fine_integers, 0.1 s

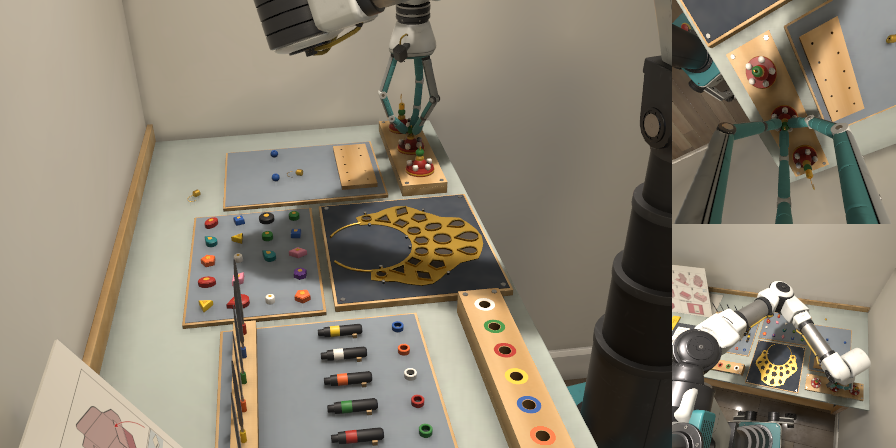R -428 -259 68, 0 0 -100, -91 -42 0, 10, tips 0 -11 200, 11 7 199, -9 6 199. Base. Camera 787 -716 658, -83 21 -53, 27 96 -4
-42756,-25854,6785,-26400,16974,-17,1006,0,-1051,19957,1106,654,19906,-935,566,19943,0,0,0

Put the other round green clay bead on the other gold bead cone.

-42733,-25898,6423,-26402,16975,-27,0,0,-377,19719,29,124,19508,160,56,19544,5,1,1
